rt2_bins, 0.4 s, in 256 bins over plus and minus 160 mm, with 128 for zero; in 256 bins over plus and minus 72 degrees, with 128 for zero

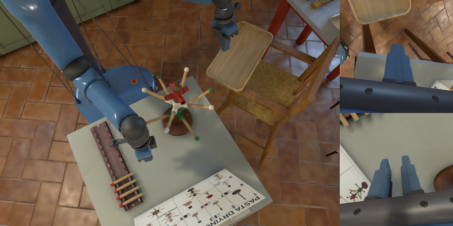R 454 -442 922, 11 -10 -99, -51 85 -14, 20. L 626 58 978, 25 -17 -95, 77 -56 30, 0. Base. Camera 620 -616 1859, -13 35 -93, 96 29 -3

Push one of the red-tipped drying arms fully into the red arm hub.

0 105 85 114 137 127 140 201 128 128 128 128 128 128 255 128 128 128
